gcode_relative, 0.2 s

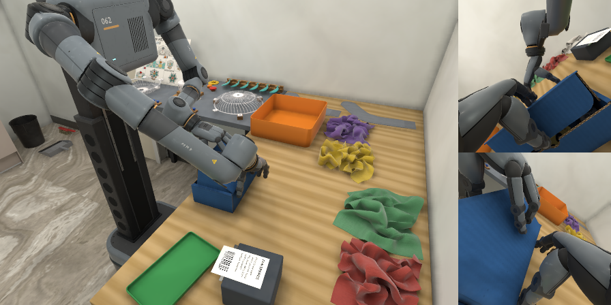R 593 -65 62, -7 0 -100, 1 100 0, 96, tips 17 -13 122, 29 106 123, 6 107 124, -18 107 121. L 482 -41 105, 33 5 -94, -94 -6 -34, 74, tips 17 1 124, 28 -94 127, 6 -86 125, -16 -88 121. Base. Camera 894 -688 639, -42 72 -55, 88 48 -4

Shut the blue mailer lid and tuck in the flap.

T2 G91 G1 X-2.4 Y0.1 Z-2.1 A0.0 B0.7 C0.4 S59.3
T2 M100 (thumb) -0.6 1.1 -0.2
T2 M100 (middle) 0.0 0.9 -0.5
